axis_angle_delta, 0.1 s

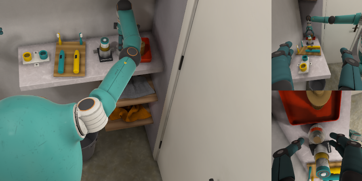R 640 -355 78, 0 1 -100, -100 -2 0, 69, tips 0 -44 146, 12 43 147, -12 43 147. L 481 208 214, 10 -99 -7, -99 -9 -6, 126, tips 0 75 145, 12 -74 147, -12 -74 147. Base. Camera -618 -320 1357, 60 -6 -80, -2 -100 6

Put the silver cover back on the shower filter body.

right position: 0.0 0.0 -2.2; rotation: -1.00 -0.06 -0.05 0.5; gripper: 6.1; thumb: 0.0 0.7 0.0; index: 0.0 -0.6 0.0; middle: 0.0 -0.6 0.0
left position: 0.0 0.0 0.0
